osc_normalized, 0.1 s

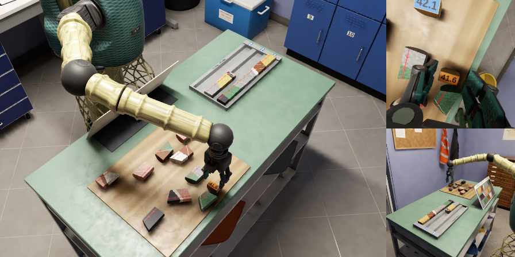R 909 -444 86, 0 0 -100, 100 -7 0, 56. Base. Camera 1223 -1081 1210, -35 54 -77, 84 54 0

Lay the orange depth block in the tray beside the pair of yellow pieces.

[-0.003, 0.005, -0.063, 0.000, 0.000, 0.000, -0.01, 0.000, 0.000, 0.000]
